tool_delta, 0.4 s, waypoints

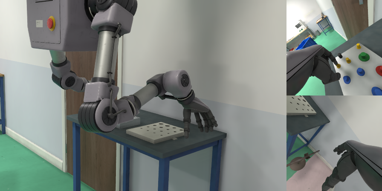R 204 342 1143, 13 98 -13, 67 1 74, 96, tips 15 -12 123, 26 105 124, 5 106 125, -16 106 122, -40 102 103. L -275 431 1898, 5 100 7, 68 2 -74, 15, tips 15 -25 124, 22 -67 125, 5 -43 74, -11 -40 66, -27 -38 59. Base. Camera 500, 1 18 98, 100 -3 0

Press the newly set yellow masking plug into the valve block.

R499499500500500500500 L485518449497496520517t500509500i501487500m500500499r500500500l500500500 B500500500
